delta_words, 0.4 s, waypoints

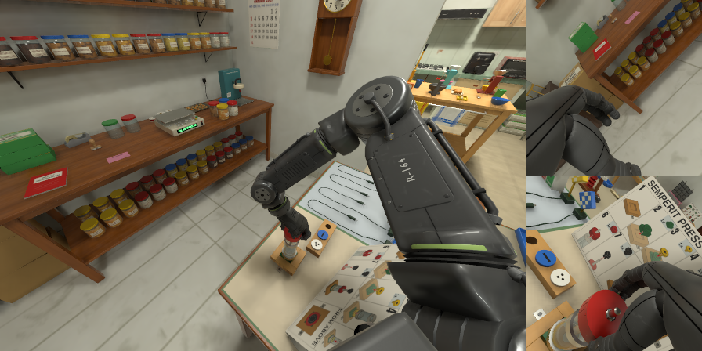R 99 505 316, -1 100 1, 92 1 -40, 50, tips 12 6 105, 20 69 105, 5 68 105, -9 35 47, -18 35 43. L -559 367 41, 0 100 0, 70 0 -71, 56, tips 13 -5 105, 20 -73 105, 5 -74 105, -8 -34 55, -18 -33 50. Base. Camera 685, 0 65 76, 100 0 0

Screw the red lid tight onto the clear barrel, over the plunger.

R right 1 down 37 tipnear 1 close 15t502528495i499486498m500487497r500500500l501499501 L right 0 tipaway 0 open 1t500500500i500499500m500500500r500500500l500500500 B499500500
